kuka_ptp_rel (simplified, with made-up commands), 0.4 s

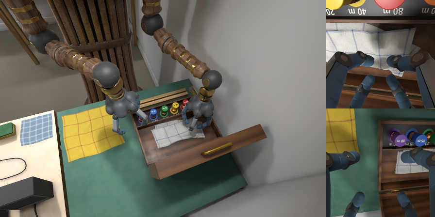R joints -18 -2 -13 113 4 -100 -15, 482 25 190, 12 16 -98, 68 70 20, 111, tips 0 -65 179, 65 0 179, 0 65 179, -65 0 179. L joints -3 -3 20 98 14 -86 -63, 561 333 82, 23 -16 -96, -66 70 -28, 40, tips 0 30 179, 30 0 179, 0 -30 179, -30 0 179. Torso joints 606. Camera 839 -25 922, -43 25 -87, 35 93 9

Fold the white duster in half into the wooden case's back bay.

R: PTP_REL {A1 4.03, A2 -7.40, A3 5.23, A4 8.22, A5 0.97, A6 -3.96, A7 -8.35}
R: GRIP(112.1)
L: PTP_REL {A1 0.07, A2 0.07, A3 0.08, A4 0.09, A5 0.14, A6 -0.55, A7 0.05}
